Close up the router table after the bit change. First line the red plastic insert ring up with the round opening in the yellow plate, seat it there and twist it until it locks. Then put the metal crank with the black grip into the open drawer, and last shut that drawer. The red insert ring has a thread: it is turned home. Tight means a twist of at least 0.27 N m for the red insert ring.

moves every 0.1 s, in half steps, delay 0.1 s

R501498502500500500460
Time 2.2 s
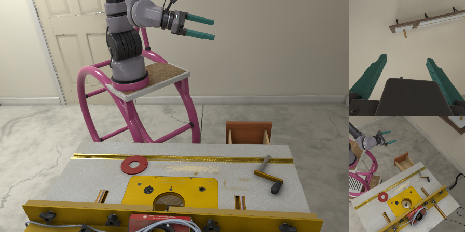C532 R526574505596529500509470595080e431490568

R496504499498496501460
R487512494493492505460
R476526485488486508500
R465536478485478512500
R457546473482474515460
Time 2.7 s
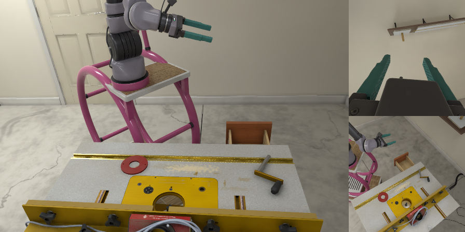C532 R523578502594533505503476597050e432490565

R454550472480472515460
R453550470478472516500
R453550468478472516500
R451550470479470518500
R451552470479470518500
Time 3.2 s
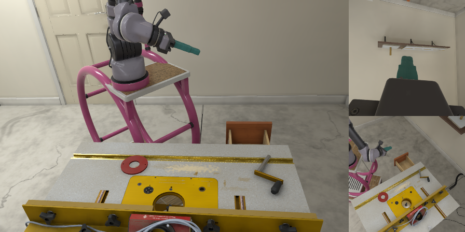C532 R511591494585548520481493598000e439491549

R451550470478472516500
R451550468480472515500
R451550468480472515500
R450550467479472518500
R451550468479472518500
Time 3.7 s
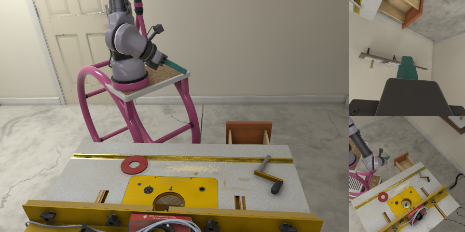C532 R498605485571564530456506590000e443494535

R453550468478472516500
R450550467478472516500
R450548467478472516500
R450550467478472516500
R451548464478472516500
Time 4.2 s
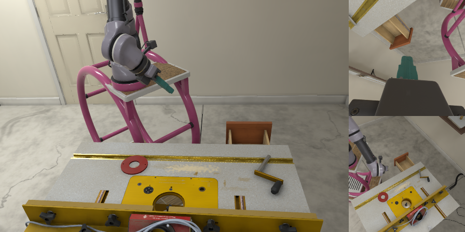C532 R485618476553579532434515573000e446498524

R450548465479472518500
R450548465479472518500
R450548465478472516500
R451548464476472517500
R451548464476470517500
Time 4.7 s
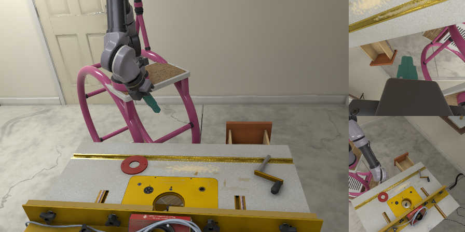C532 R471632465533591527415515551000e448502516

R451548464478470516500
R451550462478472516500
R449550463479472518500
R451552462479472518500
R451556462478472516500
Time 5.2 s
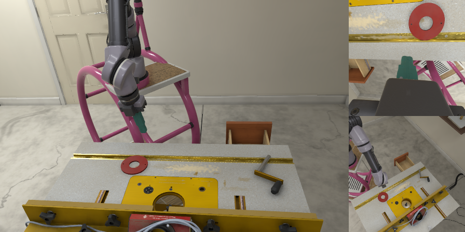C532 R458645455513598515403509524000e451507508

R454560465477474514500
R459564468479478514500
R471556478487484511500
R486540490494492506500
R497522499
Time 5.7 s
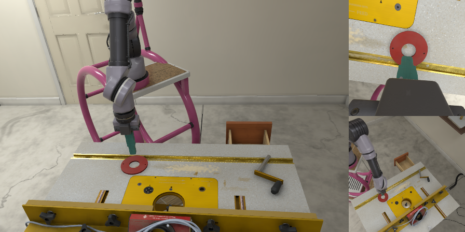C532 R448661447500600501400500504000e453514498

hold
hold
hold
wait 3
R500494506
hold
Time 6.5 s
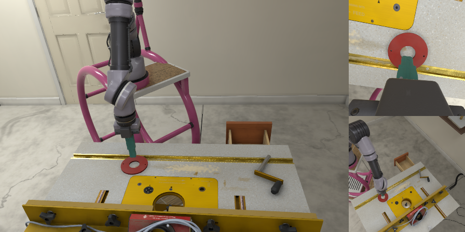C532 R448663447500600501400500504000e454516496

hold
hold
R501510502
R499526503
R497540503
R497546503
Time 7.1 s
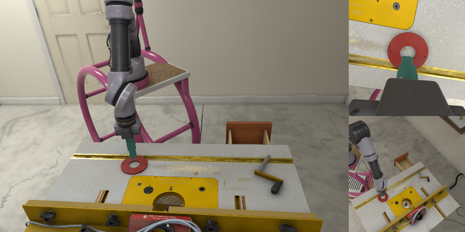C532 R448666447500600501400500504000e453517494

R499538503
R501524502498500501526
R501510502
hold
hold
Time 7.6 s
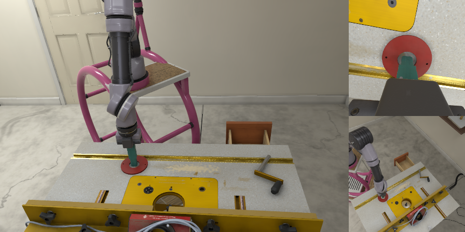C532 R447674447500600500400500504000e453523488

hold
R503502503
hold
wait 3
R503490501
R506476498500498500500
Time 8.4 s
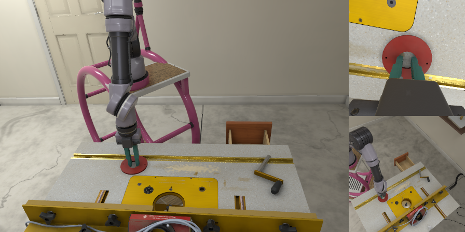C532 R447674447500600500400500504016e453523488

R516460480500488500500
R529456460500478500500
R542470443500470500500
R548488432500464500500
R553496428500462500500
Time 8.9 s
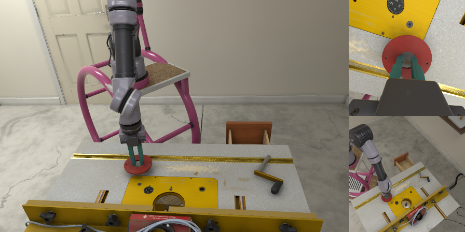C532 R454667437500600500401500486016e455521491

R553496426500462500500
R555496426499460498500
R553498426499460498500
R553498426498462501500
R553500426498462501500
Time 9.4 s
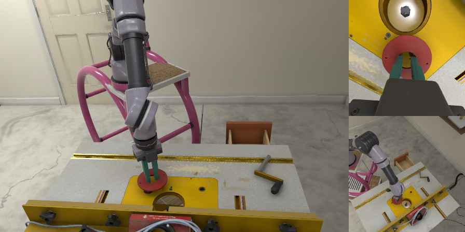C532 R468667417500600501412501453016e458530483

R553504428497464499500
R545510435499470498500
R535514456500482500500
R519514474498492501500
R509508490
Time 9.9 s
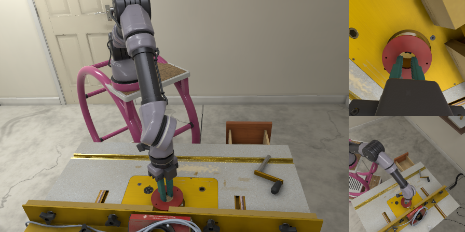C532 R479670401500600501426500432016e462543474

hold
hold
hold
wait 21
R499504503
R499512503
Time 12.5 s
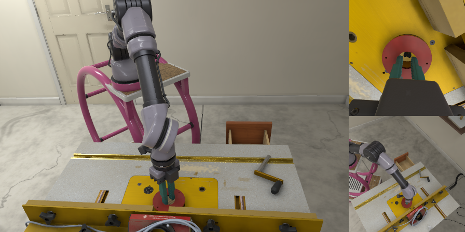C532 R480671400500600500427500432016e462545473

R499516503
R501512502
R501508502
R501506502
R499504503
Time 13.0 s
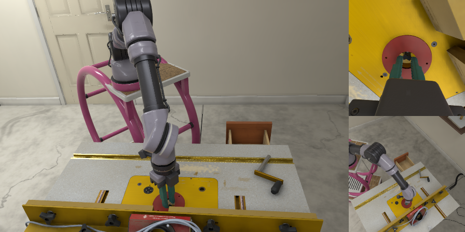C532 R479675400500600500427500432016e462548472

hold
hold
R501500502500512500500
R501500502500526500500
R501500502500540500500
R501500502500550500500
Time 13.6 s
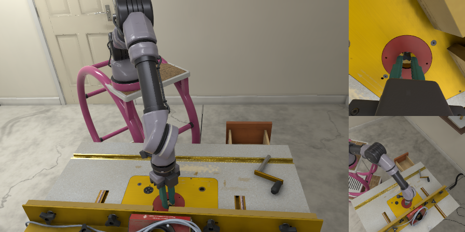C532 R479675400500600500421500438016e463548472

R501500502500558500500
R501500502500558500500
R501500502500550500500
R501500502500542500500
R501500502500530500500
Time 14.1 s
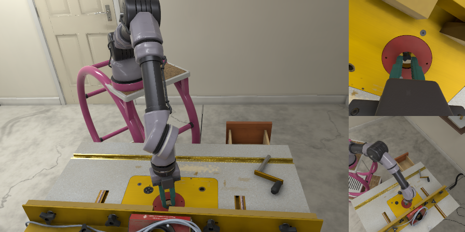C532 R479675400500600500402500480016e469549473

R501498502500520500500
R501496502500514500500
R501492504
hold
hold
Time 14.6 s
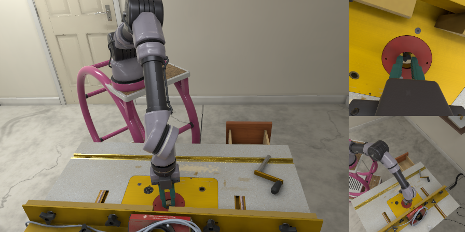C532 R479675400500600500400500492016e470549474

R501492504499508498492
hold
hold
hold
R499494503500500500503
hold
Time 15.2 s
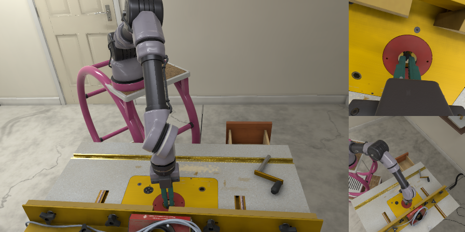C532 R480675400501600500400501496006e470548474

hold
R501498502
hold
hold
hold
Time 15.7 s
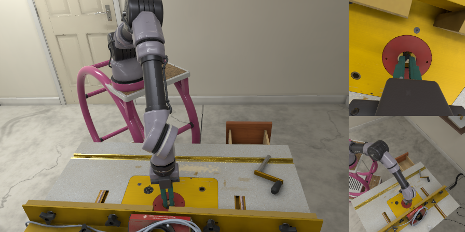C532 R479675400500600500400500495007e470549474

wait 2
R501484504
R503468503498500501527
R513446506497496499500
R528434514495490498500
R554440521490482495500
R578460530485474493500
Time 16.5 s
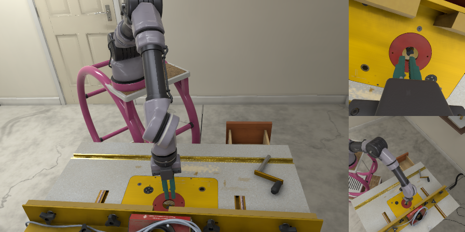C532 R482666401501600498400501492007e470542478

R593478535482468491500
R595486537482468491500
R597490536482466490500
R597488536482466490500
R595488537482468490500
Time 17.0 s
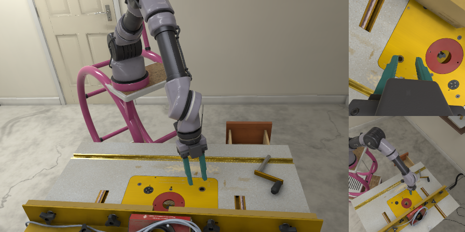C532 R505660409511598485406505465034e474533487

R598488538482468490500
R595490537482466490500
R595490537482466490500
R597488536482468490500
R597490536482468490500
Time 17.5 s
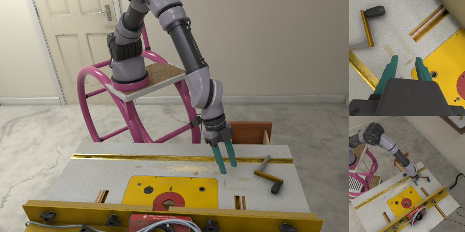C532 R530658418526593475422505438034e476530491

R592494533484470491500
R582500529485472493500
R562506519489482493500
R534510507494490496500
R513506502
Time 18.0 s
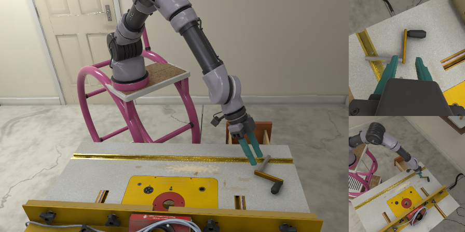C532 R553658425539587470440500420034e480532491

hold
hold
hold
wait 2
R498498501
hold
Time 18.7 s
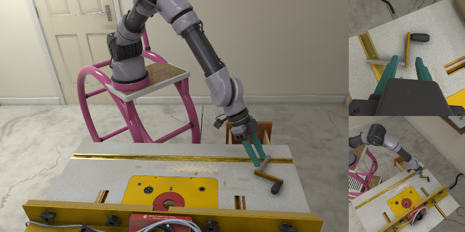C532 R554659425540587470441500419034e480533490

hold
hold
R502504499
R508514497
R514530493
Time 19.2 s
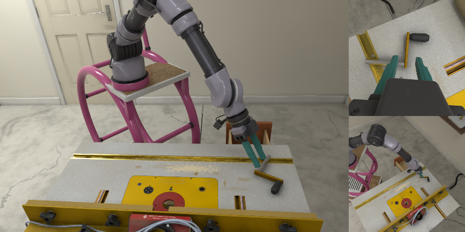C532 R554660424540587471441500419034e480534490

R521540488
R519542487
R518534490
R513524493
R509518497
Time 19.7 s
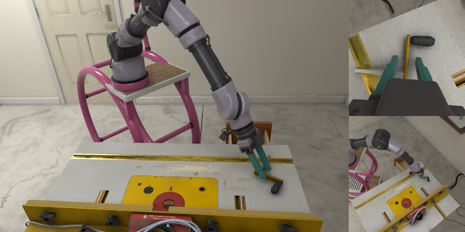C532 R559670421540587471441500419034e485543486

R504506499
hold
hold
R501496502500500500466
hold
hold
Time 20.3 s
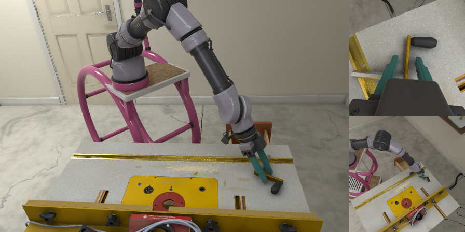C532 R560672420540587471441500419034e486546485

hold
hold
hold
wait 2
R499486504
R499474509500498500500
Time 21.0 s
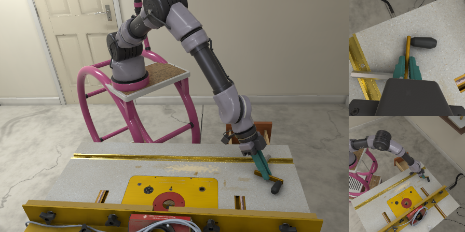C532 R560672420540587470441500419008e486545485

R500458523500492500500
R501454546500486500500
R501466576500480500500
R501486599500474500500
R500498610500470500500
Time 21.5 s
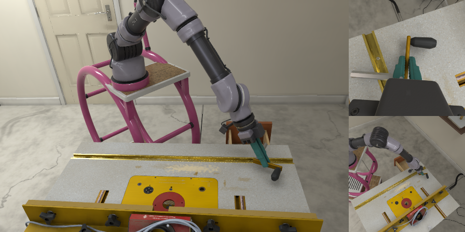C532 R560664430543587474449500414007e482538488

R502500614500468500500
R502500614500468500500
R502500614502470499500
R500500614502470499500
R499500613500470500500
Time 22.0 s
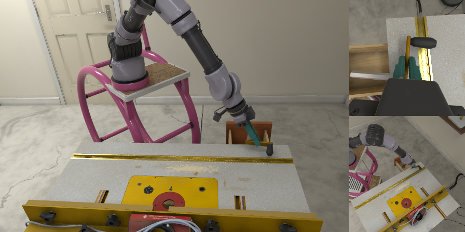C532 R561665458548587487474500404007e477532490

R500500604500472500500
R502500590500476500500
R499498564500482500500
R498498543502488499500
R498498520
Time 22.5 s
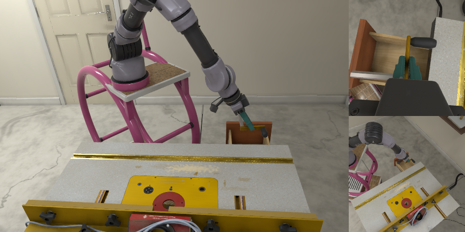C532 R561666482550587498496500400007e477529492

hold
hold
hold
R501506502
R501522502
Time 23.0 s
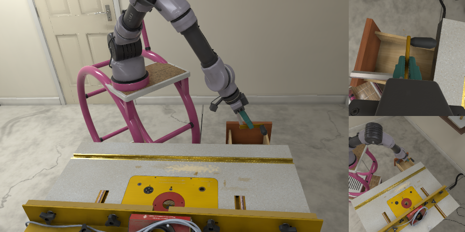C532 R561666485550587500499501400007e476529491

R501546502
R500564500
R500580500
R500588500
R499590503
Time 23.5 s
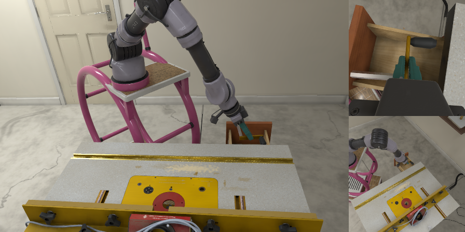C532 R561682484550587500499501400007e482540486

R499588503e527578469
R499578503e522574473
R498566501e518564479
R499546503e512546487
R499530503e507532491
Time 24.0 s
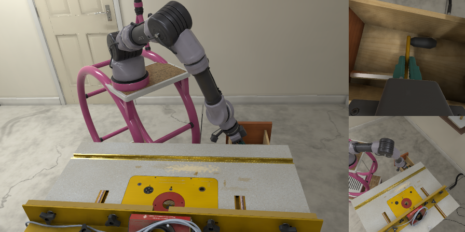C532 R561704484550587500499501400007e489559479

R499520503e506522494
R501514502e505516496
R499508503e503510497
Re499504498
R498498501500500500500
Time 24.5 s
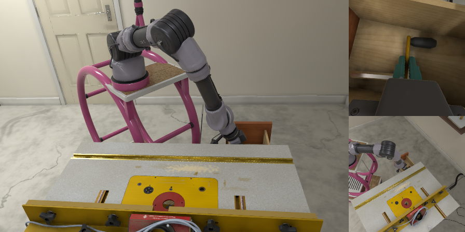C532 R561708485550586499499500400007e491565477

hold
R499498503500500500518
hold
hold
hold
hold
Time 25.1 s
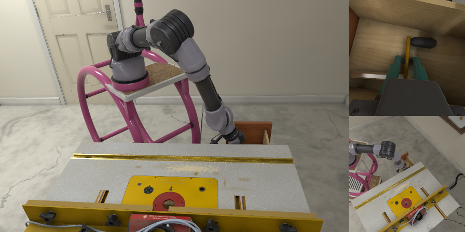C532 R561708485550586499499500400025e490565477

hold
R500486500
R500470500499502503500
R498442501497502503500
R499420503497502503500
R498400501496504501500
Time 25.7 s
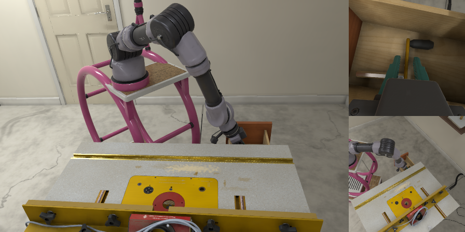C532 R561703485549587498498499400025e491559480

R500394506495504504474
R504400528490508508500
R508416552486512509500
R512448572484514510500e574430650
R511478574485514512500e581460654
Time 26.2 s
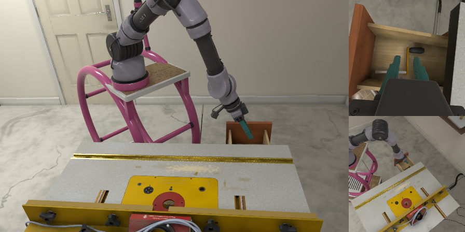C532 R562678490545589490492492401017e494533502

R512494576485512512500e583480659
R511496574485512512500e575490665
R509498573485512512500e563500669
R508500571484512510500e553510674
R509500567484512510500e544520680
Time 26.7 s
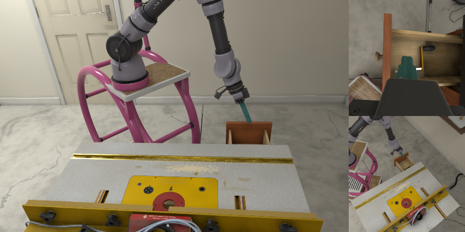C532 R565675508534590474482479404000e512527541

R508500565484512510500
R509502567486512509500
R509516569486512509500
R508532571484512510500
R508556559486508509500
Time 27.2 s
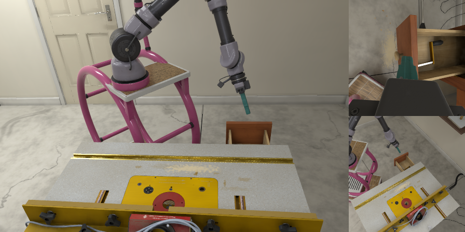C532 R567677526524589460475466409000e520537588

R505582539491506505500
R498594507
R495586487
R495560474
R495528472
